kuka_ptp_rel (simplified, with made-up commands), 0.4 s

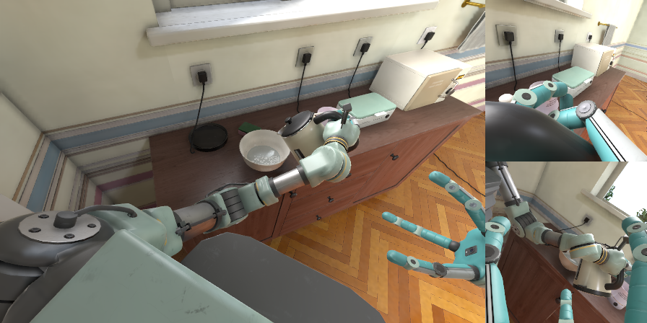R joints 5 45 4 129 -76 68 -159, 360 -152 299, 17 98 0, 98 -17 1, 142, tips 0 -82 147, 71 41 147, -71 41 147. L joints 41 -2 -45 89 125 65 -14, 703 -24 250, 100 -5 -2, -3 -78 62, 17, tips 0 -32 101, 8 -2 145, -9 -4 146. Torso joints 410. Camera 96 34 622, 58 30 -75, 46 -89 0

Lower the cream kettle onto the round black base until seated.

R: PTP_REL {A1 0.03, A2 0.00, A3 -0.04, A4 0.05, A5 -0.05, A6 -0.05, A7 0.08}
L: PTP_REL {A1 6.79, A2 2.13, A3 -2.10, A4 3.07, A5 4.00, A6 7.47, A7 -18.74}
L: GRIP(17.7)
